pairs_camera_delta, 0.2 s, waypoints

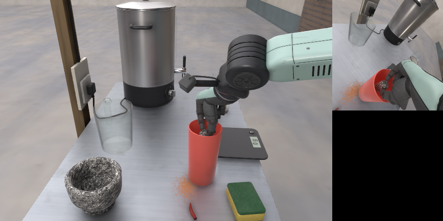R 99 48 637, 0 88 48, -26 -46 85, 14, tips 15 26 125, 15 67 126, 6 44 74, -10 40 66, -21 39 60. Camera 504, 0 -88 -48

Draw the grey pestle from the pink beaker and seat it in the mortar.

position x=+0 y=+10 z=+6 rotation rx=-0.1 ry=-0.1 rz=+0.0 grip=+1 thumb thumb_x=+0 thumb_y=+0 thumb_z=+0 index index_x=+0 index_y=+0 index_z=+0 middle middle_x=+0 middle_y=+0 middle_z=+0 ring ring_x=+0 ring_y=+0 ring_z=+0 little little_x=+0 little_y=+0 little_z=+0
